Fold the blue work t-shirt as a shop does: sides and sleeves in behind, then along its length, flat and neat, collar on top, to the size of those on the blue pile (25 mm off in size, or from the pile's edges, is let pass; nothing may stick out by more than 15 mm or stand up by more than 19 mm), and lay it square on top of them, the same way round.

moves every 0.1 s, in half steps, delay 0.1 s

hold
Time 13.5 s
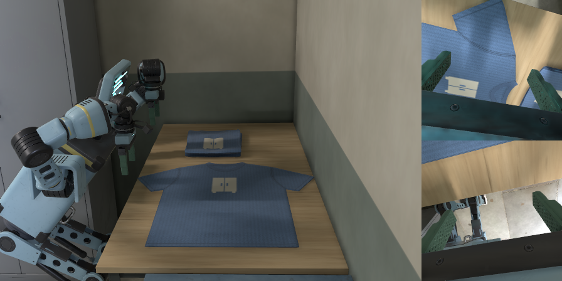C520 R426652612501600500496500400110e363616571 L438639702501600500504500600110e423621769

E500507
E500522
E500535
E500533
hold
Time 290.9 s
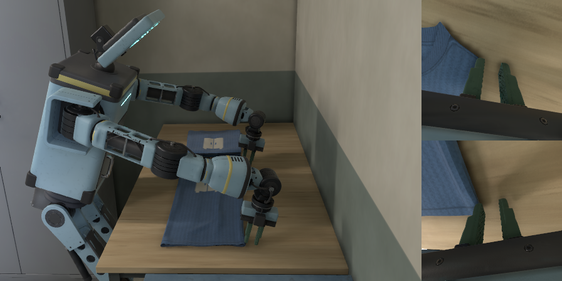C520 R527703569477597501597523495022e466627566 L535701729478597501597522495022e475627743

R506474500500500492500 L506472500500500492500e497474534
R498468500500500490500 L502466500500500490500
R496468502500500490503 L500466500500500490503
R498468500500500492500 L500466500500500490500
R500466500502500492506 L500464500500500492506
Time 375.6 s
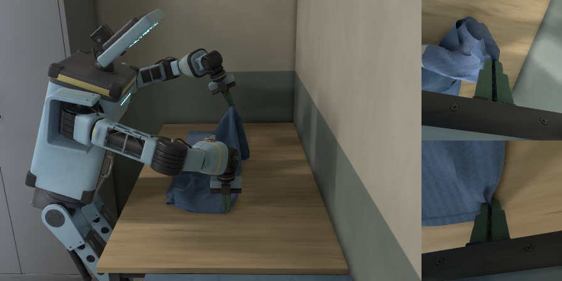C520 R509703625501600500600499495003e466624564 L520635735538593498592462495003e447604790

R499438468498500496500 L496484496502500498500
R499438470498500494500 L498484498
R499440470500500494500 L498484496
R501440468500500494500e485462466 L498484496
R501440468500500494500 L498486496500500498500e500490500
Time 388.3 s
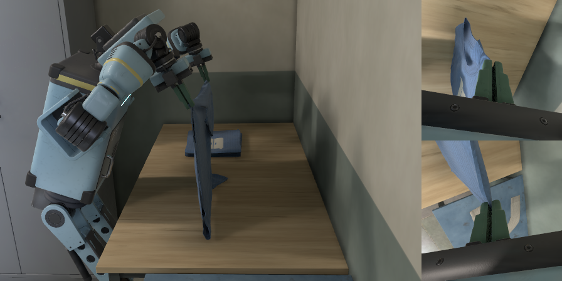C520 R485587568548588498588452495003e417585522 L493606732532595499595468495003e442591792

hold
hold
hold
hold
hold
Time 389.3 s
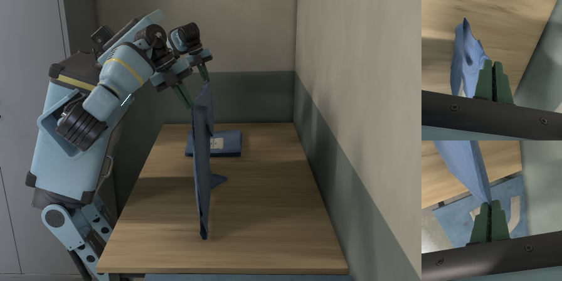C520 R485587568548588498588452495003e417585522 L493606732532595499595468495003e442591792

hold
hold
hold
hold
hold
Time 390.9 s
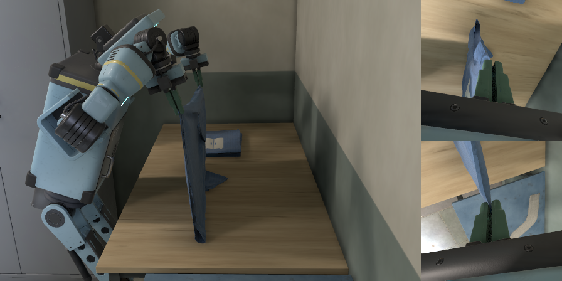C520 R476592568532595499595468495003e417586521 L485612733518598499598482495003e440591794

R476516501500500514500 L476516501500500512500e496500502
R476518501500500514500 L476518501500500512500e494502504
R474526501500500514500 L474524501500500512500
R472526501500500514500 L472526501500500512500
R472526501501500516500 L474528501500500512500
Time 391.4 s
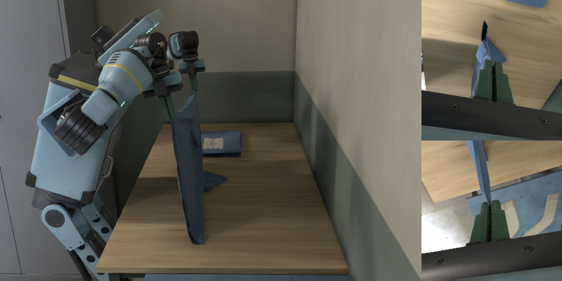C520 R469597568520598500598480494003e416587521 L478617733507600499600493495003e438592795

R474526501501500516500e486502494 L474528501500500512500
R474526501500500514500 L474526501500500512500
R472526501500500514500 L472526501500500512500
R472528501500500514500 L472526501500500512500
R474526501500500514500e488504496 L474526503500500512500
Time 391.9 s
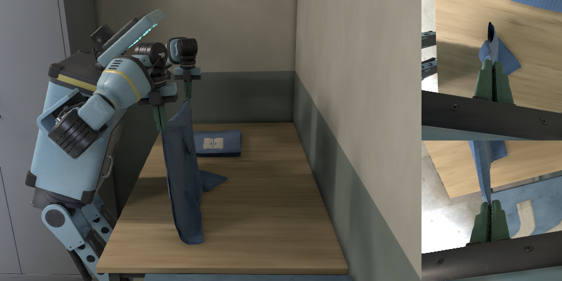C520 R462605569507600500600493494003e413589519 L471624733496600500600504495003e436595796

R474526501500500514500e488504496 L474526503502500512500
R474524501500500514500e488504496 L472526501502500512500
R474526501501500516500e488506494 L472526501500500512500
R472524501500500514500 L474526501500500512500
R472526501500500514500 L474526501500500512500
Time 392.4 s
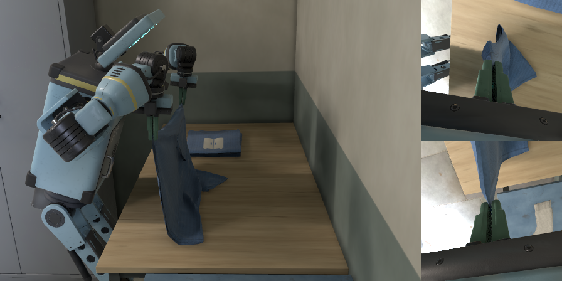C520 R455612569494600500600506494003e410591518 L464632733485599501599515495003e434598798

R474526501500500514500 L474526501500500512500
R476524501500500514500 L476524501500500512500
R484514501 L484514501
hold
hold
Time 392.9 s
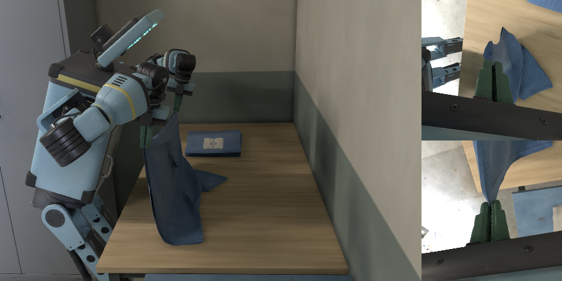C520 R449618569483599501598517494003e408593517 L458638734475597501597525495003e433600799

R500500500500500502500
hold
hold
hold
hold
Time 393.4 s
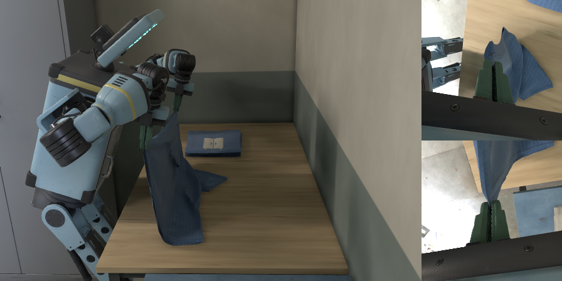C520 R448618569482598501598518494003e408593517 L457638734476597501597524495003e433600799

hold
hold
hold
hold
hold
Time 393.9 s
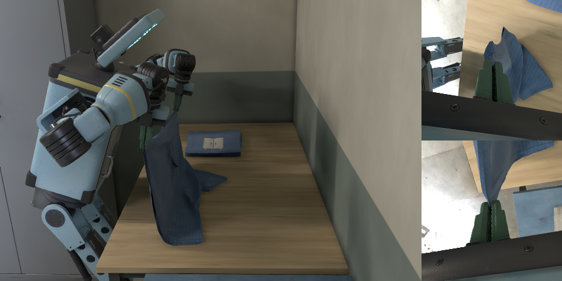C520 R448618569482598501598518494003e408593517 L457638734476597501597524495003e433600799

hold
hold
hold
hold
hold
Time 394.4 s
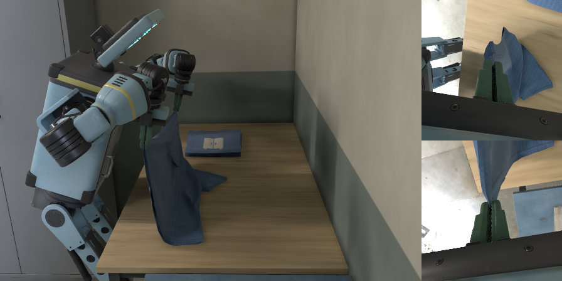C520 R448618569482598501598518494003e408593517 L457638734476597501597524495003e433600799

hold
hold
hold
R516480499500500492500 L514484500500500494500
R530460499499500482500e506478506 L530468501500500486500
R536452499499500480500e508472508 L536460501499500484500
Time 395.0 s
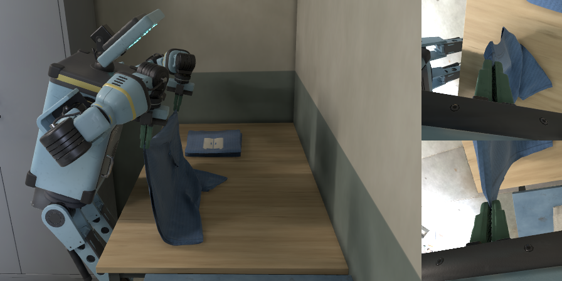C520 R450617569484599501599516494003e408593517 L459636734477597501597523495003e433600799

R536454499499500480500 L536460499499500484500
R536454499499500480500 L534460499499500484500
R536452499499500478500 L534460499499500482500
R536452499499500478500 L536462501499500482500
R536452499497500480500 L536460501499500484500
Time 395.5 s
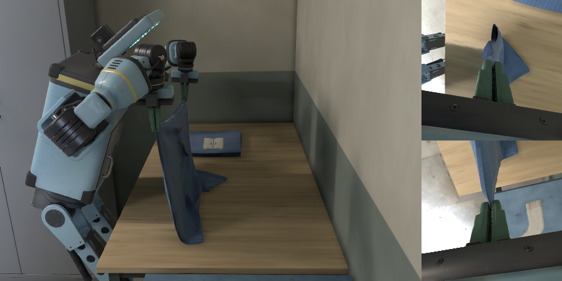C520 R459604569504600500600496494003e411587519 L468626733493600500600507494003e436596797

R536454499497500480500 L536460499499500484500
R536454499499500480500 L536460499499498482500
R536452499499500478500 L534460499501498482500e506480494
R534452499499500478500 L534460501501500482500
R536450499499500478500 L534460501499500482500
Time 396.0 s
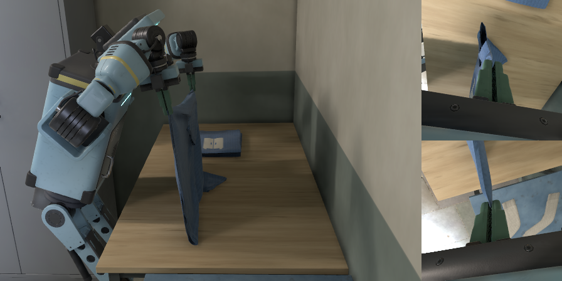C520 R469591569522598499597478495003e414581522 L478615733509600500600491495003e438592795

R536452499499500480500 L536460501499500484500
R536452499499500480500e504478510 L536458499499500484500
R536452499497500478500 L536458499499500482500
R536456497497500478500 L538460499499500482500
R540460499499500480500 L538462499499500482500
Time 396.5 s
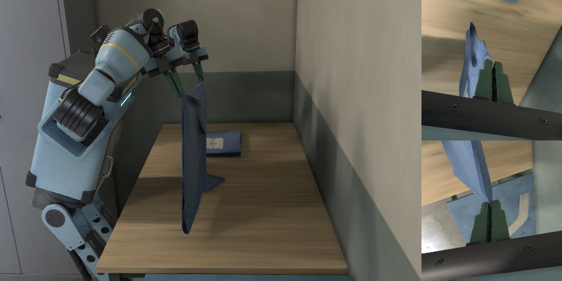C520 R479578569540592499591460495003e416576524 L487604733524597499597476495003e441588792

R542464499499500482500 L540464501499500482500
R542464499499500482500 L542464501501500482500
R540462497499500482500 L540464499501500482500
R540462497499500482500 L540462499499500482500e504484492
R540464499499500482500 L540462499499500482500
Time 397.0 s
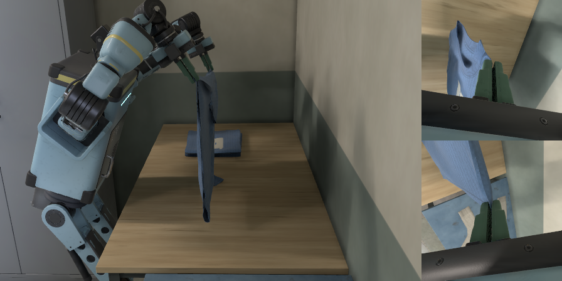C520 R490567568555584498583445496003e419573527 L498594732539592499592461495003e444585789

R540462499499500482500e504484510 L540464501499500482500
R540462497499502482500e506486510 L540464501499500482500
R538462497499502480500e514494510 L540462501499498482500
R540462499499500480500e522500509 L540462499499498482500
R540462497499500482500 L540462499499500480500
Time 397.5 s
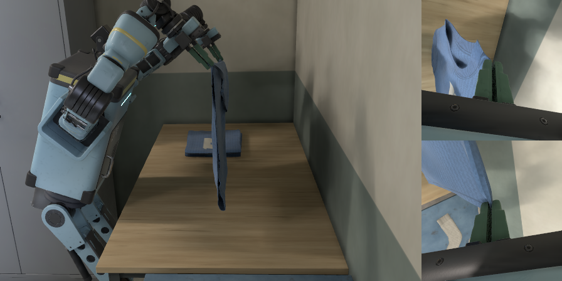C520 R501557568568574498573432496003e422570530 L509584732553584498584446495003e446582787

R540462497499500482500 L540462499499500480500
R540462499499500482500 L540464501499500482500
R538460499497500480500 L540460501499500482500
R538464497497502482500 L540464499499500482500
R540478499500502488500 L540478499500500488500
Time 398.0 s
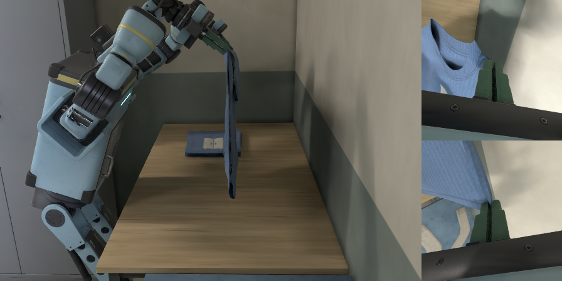C520 R512547568579561497561421497003e427568533 L520573732567574497574433496003e448580784

R544494499500500494500 L542494501502500494500
R546502499500500496500 L544502501502498494500
R544502497500500496500 L544504499
R542500497 L544504499500500496500
R542500497500500496500e517494515 L544502499500500496500
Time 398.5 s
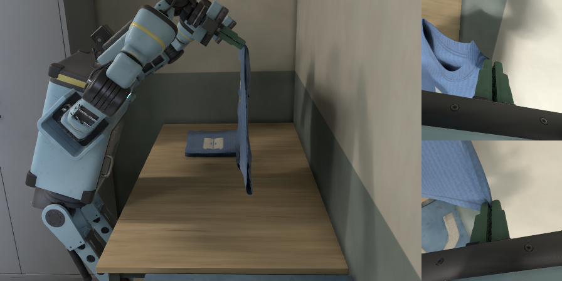C520 R523545567582557497556418497003e432567536 L532571731572569498569428496003e452580780

R544500499e515494516 L544502501500500494500e512498486
R544500499500500496500 L544502499
R542498499 L542498501500500494500
R544504497500502498500 L542504499
R544502497500502496500 L544504499500500496500
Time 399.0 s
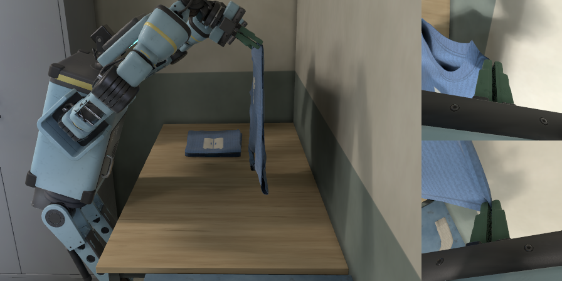C520 R535545567584555497555416497003e438566541 L544571731574567497567426496002e456580775

R540500497500500496500 L540502501500498496500
R524500497 L526502501
L508498500500500498500
R498498500 L498498500
hold
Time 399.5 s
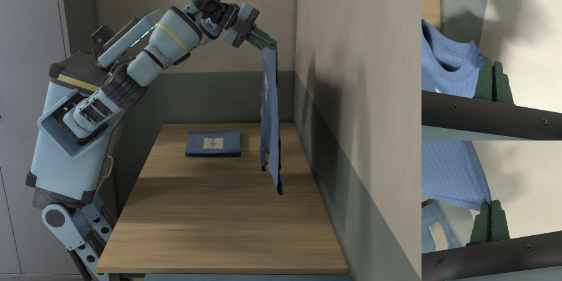C520 R543546566584554497554416497003e442566545 L552572730576565497565424496002e460580771

hold
hold
hold
hold
hold
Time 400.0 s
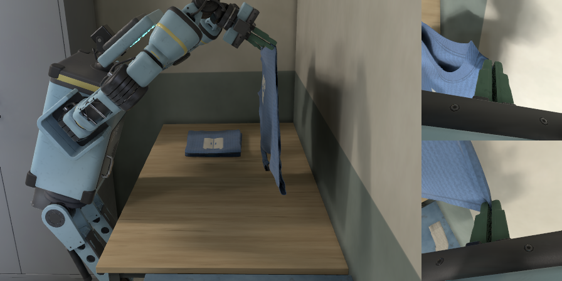C520 R543546567584554497554416497003e442566545 L552572730576565497565424496002e460580772

hold
hold
hold
hold
hold
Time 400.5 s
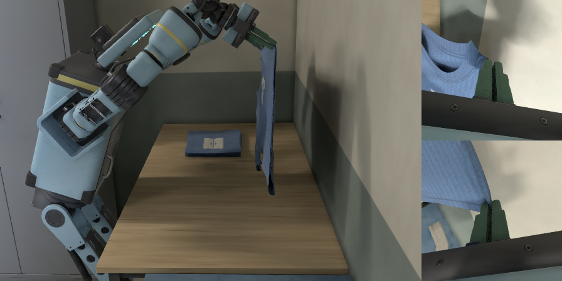C520 R543546567584554497553416497003e442566545 L552572730576565497565424496002e459580772

hold
hold
hold
hold
hold
